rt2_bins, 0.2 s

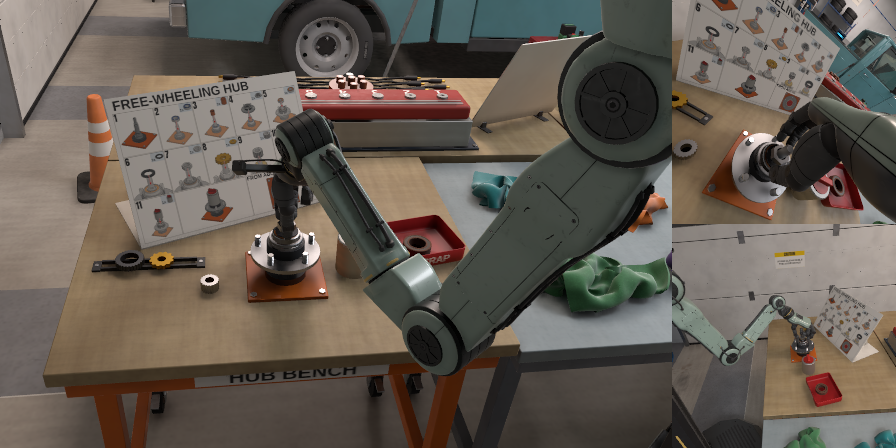R 628 -62 130, 0 0 -100, 78 -62 0, 42, tips 19 25 148, 31 85 150, 8 86 149, -13 49 72. Camera -103 557 774, 58 -59 -56, -68 -73 7

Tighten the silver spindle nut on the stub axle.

0 128 128 128 128 129 178 167 128 129 129 127 127 128 128 127 129 128 127 132
